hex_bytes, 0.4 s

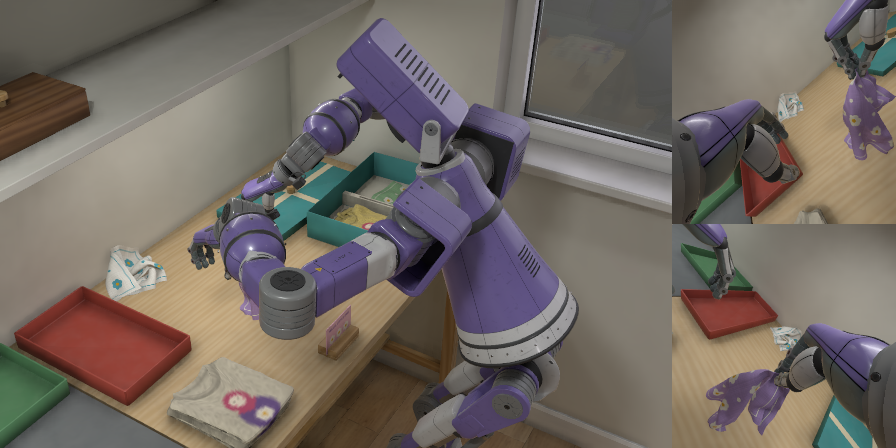R -187 1060 1593, -7 100 -3, -99 -7 11, 0, tips 15 39 125, 21 50 126, 3 48 124, -13 47 122. L -255 1048 1410, -5 100 5, 72 7 -69, 46, tips 15 -16 125, 21 -77 126, 4 -77 126, -13 -78 122. Base. Camera 1281, 0 55 83, 100 0 0

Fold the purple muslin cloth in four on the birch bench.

60E7CDA207FC7D972CFEA8008008008008008008008008008008008008DD7EF9278017F5752843800800800800800800800800800800800800800800800
